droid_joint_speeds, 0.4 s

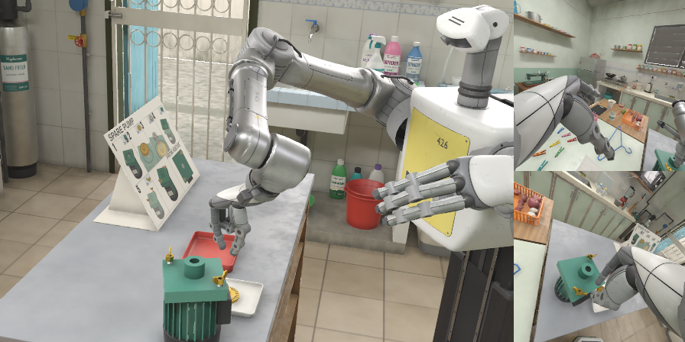R joints 110 19 -95 78 -90 101 -43, 575 53 238, 0 0 -100, 49 -87 0, 5, tips 16 34 133, 17 64 134, 7 47 79, -11 44 70. L joints 13 64 56 122 -96 90 -124, 434 415 489, 53 -58 -62, -84 -43 -32, 104, tips 9 10 133, 25 -112 135, 7 -113 135, -11 -113 131. Torso joints 733. Base. Camera 856 1054 818, -29 -88 -38, -96 29 6

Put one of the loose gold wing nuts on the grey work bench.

[-0.03, -0.01, -0.02, 0.03, -0.06, -0.06, -0.04, 0.90, -0.001, -0.007, 0.003, -0.002, 0.011, 0.003, 0.000, -0.001, 0.004, 0.000, 0.001, 0.002, 0.00, 0.00, 0.00, 0.00, 0.00, 0.00, 0.00, 0.00, 0.000, 0.000, 0.000, 0.000, 0.000, 0.000, 0.000, 0.000, 0.000, 0.000, 0.000, 0.000, 0.000, 0.000, 0.000, 0.000]
